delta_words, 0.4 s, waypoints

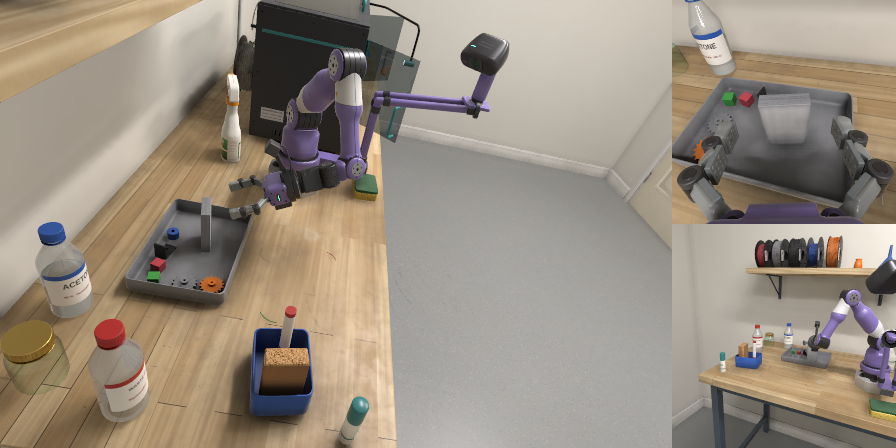R -122 499 680, -92 35 -20, -21 1 98, 82. Camera 619, 12 60 79, 98 -19 0

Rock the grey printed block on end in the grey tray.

R right 25 up 31 away 5 tipaway 0
